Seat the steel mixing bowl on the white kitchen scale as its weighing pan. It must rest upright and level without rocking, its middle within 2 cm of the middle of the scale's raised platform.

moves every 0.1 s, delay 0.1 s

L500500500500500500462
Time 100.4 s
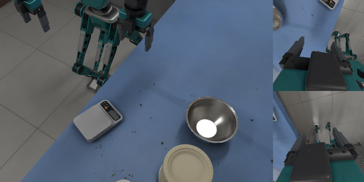C556 R402661445500600500415500553094e359616504 L501650408500600500415500552094e551608461

L507502497500501500500
L519504491499503499500
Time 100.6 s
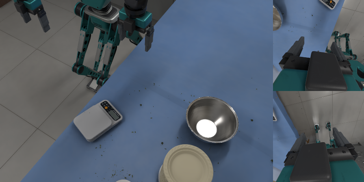C556 R402661445500600500415500553094e359616504 L502650408500600500415500553094e551608461

L532508486499504499500
L541513482499505498500
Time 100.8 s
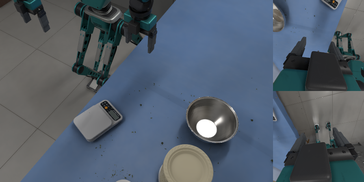C556 R402661445500600500415500553094e359616504 L507651406501600499416501555078e552611461

L544517480498506498500
L544519480498507497500e509519503
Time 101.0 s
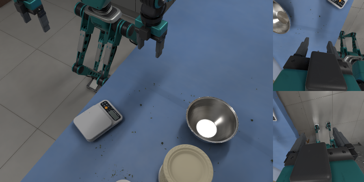C556 R402661445500600500415500553094e359616504 L517654401502600498419503558060e555616462

L543522481498507497500e507513504
L542524481498506497500e506509505
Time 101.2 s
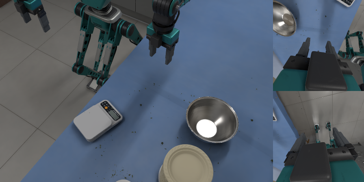C556 R402661445500600500415500553094e359616504 L524658398503600497421504562056e557621462

L542526481498506497500e505511504
L541528482497507497500e504514500
